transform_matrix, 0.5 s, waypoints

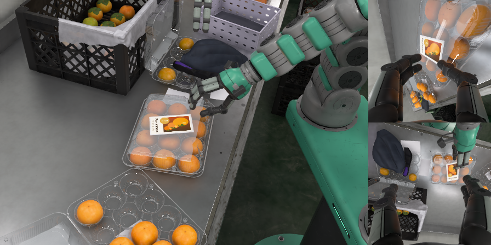R 455 -279 335, 0 0 -100, 23 97 0, 126, tips 0 -75 146, 12 74 147, -12 74 147. L 469 -148 125, 75 -1 -66, -65 5 -75, 31, tips 0 24 146, 12 -24 147, -12 -23 147. Camera 680 653 866, -15 -70 -70, -99 16 5
right matrix: -0.974 0.226 0.000 0.455 0.226 0.974 0.001 -0.279 0.000 0.001 -1.000 0.335; gripper: 0.126; thumb: 0.000 -0.075 0.146; index: 0.012 0.074 0.147; middle: -0.012 0.074 0.147
left matrix: -0.038 -0.655 0.755 0.469 -0.999 0.048 -0.009 -0.148 -0.030 -0.754 -0.656 0.125; gripper: 0.031; thumb: 0.000 0.024 0.146; index: 0.012 -0.024 0.147; middle: -0.012 -0.023 0.147

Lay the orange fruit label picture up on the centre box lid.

right matrix: -0.974 0.226 0.000 0.455 0.226 0.974 0.000 -0.279 0.000 0.000 -1.000 0.335
left matrix: -0.047 -0.810 0.584 0.452 -0.998 0.064 0.009 -0.118 -0.045 -0.583 -0.812 0.218; gripper: 0.056; thumb: 0.000 0.037 0.146; index: 0.012 -0.036 0.147; middle: -0.012 -0.036 0.147
